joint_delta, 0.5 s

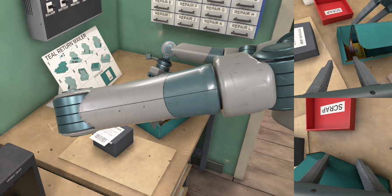R joints 51 9 -51 62 66 -79 25, 686 29 47, -5 47 -88, 17 -87 -47, 76. L joints 69 44 -106 138 22 -78 109, 496 143 124, 53 -17 -83, 2 -98 21, 57. Torso joints 840. Base. Camera -111 738 794, 63 -54 -56, -65 -76 2

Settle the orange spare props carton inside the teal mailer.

R500499499498499501499500 L424474501363404591549500 T501 B500500500
